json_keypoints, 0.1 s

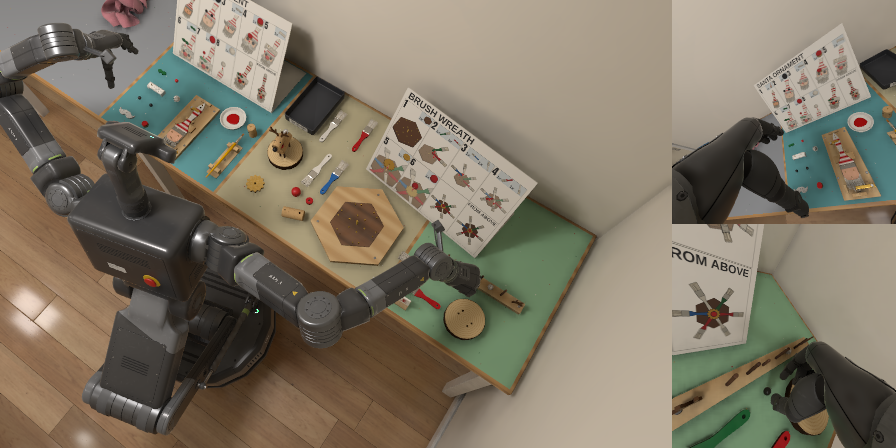R 250 -808 56, 0 0 -100, 27 -96 0, 13, tips 15 27 124, 15 66 125, 6 44 75, -10 40 66, -21 39 60. L 417 200 322, 0 0 -100, -100 0 0, 96, tips 15 12 123, 21 -106 124, 4 -106 125, -13 -107 122, -28 -104 102. Base. Camera -224 -632 1419, 35 13 -93, 34 -94 0
{"right": {"points": [249.5, -808.1, 176.0, 245.2, -792.0, 56.0, 254.2, -823.7, 56.0], "thumb": [15.3, 26.9, 124.0], "index": [15.2, 65.8, 125.1], "middle": [6.1, 43.9, 74.5], "ring": [-9.9, 40.0, 66.3], "little": [-21.2, 38.9, 59.8]}, "left": {"points": [416.9, 199.7, 441.6, 358.7, 199.9, 321.7, 474.7, 199.9, 321.5], "thumb": [15.0, 12.0, 123.1], "index": [21.1, -105.7, 124.2], "middle": [4.0, -106.2, 125.3], "ring": [-12.6, -106.9, 121.5], "little": [-28.2, -104.4, 102.2]}, "base": [0.0, 0.0, 0.000]}

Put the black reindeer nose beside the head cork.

{"right": {"points": [249.6, -808.0, 165.4, 245.2, -792.0, 45.4, 254.3, -823.9, 45.4], "thumb": [15.4, 26.8, 124.0], "index": [15.2, 66.4, 125.1], "middle": [6.1, 43.8, 74.8], "ring": [-9.9, 40.0, 66.5], "little": [-20.9, 38.9, 60.2]}, "left": {"points": [416.8, 199.9, 441.6, 358.7, 200.1, 321.7, 474.7, 200.1, 321.6]}, "base": [-0.1, -0.1, 0.000]}
